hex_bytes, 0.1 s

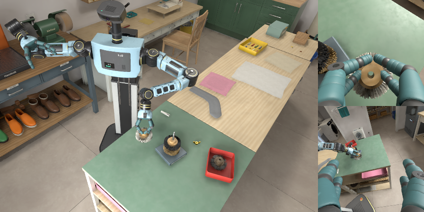R -549 653 1016, 72 44 -54, -68 25 -69, 112, tips 19 -66 131, 19 66 131, -19 66 131, -19 -66 131. L -17 1011 858, -1 83 -56, -100 -1 1, 1, tips 19 12 127, 19 -5 125, -19 -24 131, -19 24 131. Base. Camera 1158, 5 68 73, 100 -7 0

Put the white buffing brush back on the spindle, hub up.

8008008008008008000008008008008008008008008008008008008008B073F76B8308147A0FF6800800800800800800800800800800800800800800800
